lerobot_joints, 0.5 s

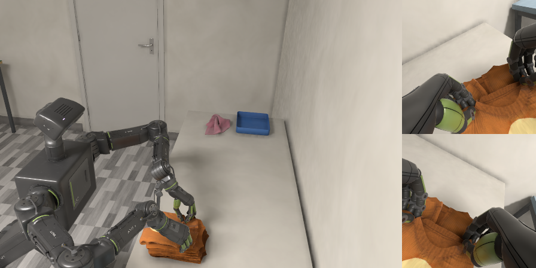R joints 95 43 -95 113 59 -64 82, 510 -91 860, -1 24 -97, 100 1 -1, 0, tips 16 46 120, 21 59 124, 4 61 124, -12 59 121, -28 61 109. L joints 96 32 -96 111 57 -68 92, 503 29 862, 0 -24 -97, -100 -1 0, 0, tips 16 -45 120, 21 -59 124, 4 -61 123, -13 -60 122, -28 -61 109. Torso joints 286. Base. Camera 671 -1021 1827, -9 88 -47, 99 12 4
{"right_j1.pos": 94.8, "right_j2.pos": 42.8, "right_j3.pos": -95.3, "right_j4.pos": 112.9, "right_j5.pos": 59.4, "right_j6.pos": -64.3, "right_j7.pos": 82.4, "right_grip.pos": 0, "right_thumb_x.pos": 16.5, "right_thumb_y.pos": 45.9, "right_thumb_z.pos": 119.8, "right_index_x.pos": 21.0, "right_index_y.pos": 58.7, "right_index_z.pos": 123.6, "right_middle_x.pos": 4.2, "right_middle_y.pos": 60.9, "right_middle_z.pos": 123.6, "right_ring_x.pos": -12.3, "right_ring_y.pos": 59.0, "right_ring_z.pos": 121.5, "right_little_x.pos": -27.5, "right_little_y.pos": 60.8, "right_little_z.pos": 109.1, "left_j1.pos": 96.2, "left_j2.pos": 32.2, "left_j3.pos": -96.5, "left_j4.pos": 110.8, "left_j5.pos": 57.4, "left_j6.pos": -68.1, "left_j7.pos": 92.2, "left_grip.pos": 0, "left_thumb_x.pos": 15.8, "left_thumb_y.pos": -44.7, "left_thumb_z.pos": 120.2, "left_index_x.pos": 21.0, "left_index_y.pos": -58.7, "left_index_z.pos": 124.0, "left_middle_x.pos": 4.0, "left_middle_y.pos": -60.6, "left_middle_z.pos": 123.2, "left_ring_x.pos": -12.9, "left_ring_y.pos": -60.5, "left_ring_z.pos": 121.8, "left_little_x.pos": -28.0, "left_little_y.pos": -61.2, "left_little_z.pos": 109.5, "t1.pos": 286.4, "forward.pos": 0.0, "left.pos": 0.0, "turn_left.pos": 0.0}

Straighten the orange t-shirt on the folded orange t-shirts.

{"right_j1.pos": 94.6, "right_j2.pos": 43.1, "right_j3.pos": -95.3, "right_j4.pos": 113.8, "right_j5.pos": 59.1, "right_j6.pos": -64.6, "right_j7.pos": 83.1, "right_grip.pos": 0, "right_thumb_x.pos": 16.5, "right_thumb_y.pos": 51.9, "right_thumb_z.pos": 117.8, "right_index_x.pos": 20.3, "right_index_y.pos": 52.3, "right_index_z.pos": 122.1, "right_middle_x.pos": 4.2, "right_middle_y.pos": 56.3, "right_middle_z.pos": 123.0, "right_ring_x.pos": -12.3, "right_ring_y.pos": 56.5, "right_ring_z.pos": 121.5, "right_little_x.pos": -27.6, "right_little_y.pos": 58.0, "right_little_z.pos": 109.1, "left_j1.pos": 96.0, "left_j2.pos": 32.3, "left_j3.pos": -96.5, "left_j4.pos": 111.6, "left_j5.pos": 57.3, "left_j6.pos": -68.5, "left_j7.pos": 92.9, "left_grip.pos": 0, "left_thumb_x.pos": 16.8, "left_thumb_y.pos": -52.7, "left_thumb_z.pos": 117.4, "left_index_x.pos": 20.9, "left_index_y.pos": -50.7, "left_index_z.pos": 122.4, "left_middle_x.pos": 3.9, "left_middle_y.pos": -56.6, "left_middle_z.pos": 123.5, "left_ring_x.pos": -13.0, "left_ring_y.pos": -56.6, "left_ring_z.pos": 121.9, "left_little_x.pos": -27.9, "left_little_y.pos": -57.7, "left_little_z.pos": 109.5, "t1.pos": 286.3, "forward.pos": 0.0, "left.pos": 0.0, "turn_left.pos": 0.0}
